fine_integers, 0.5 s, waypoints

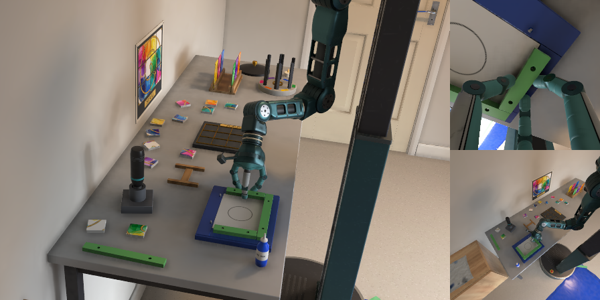R 229 263 36, 1 0 -100, 6 -100 0, 30, tips 0 -25 153, 19 11 152, -19 11 152. Base. Camera 35 1629 916, 17 -86 -48, -97 -23 8
22878,26257,3560,31398,992,84,2999,0,-2503,15282,1945,1123,15189,-1940,1120,15186,0,0,0

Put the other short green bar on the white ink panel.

22881,26267,3481,31383,989,81,4726,0,-3175,15271,2725,1558,15243,-2805,1608,15275,-4,0,1
